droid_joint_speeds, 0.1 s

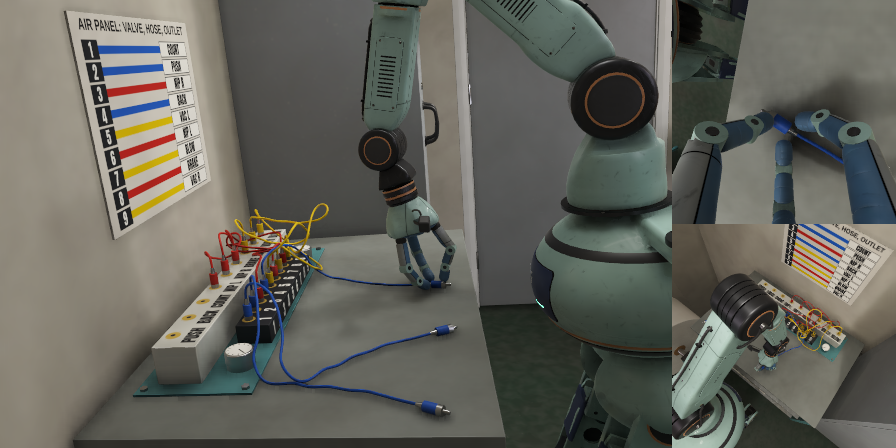R joints 9 34 131 2 28 0, 284 -42 872, -28 5 -96, 94 -18 -28, 25, tips 0 -20 147, 18 11 147, -18 10 147. Torso joints 322. Base. Camera 253 1000 1271, 18 -95 -26, -98 -16 -11

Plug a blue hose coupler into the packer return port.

[0.00, 0.01, 0.05, 0.01, -0.06, 0.00, 0.82, 0.000, 0.000, 0.000, 0.000, 0.000, 0.000, 0.000, 0.000, 0.000, 0.000, 0.000, 0.000, 0.00]
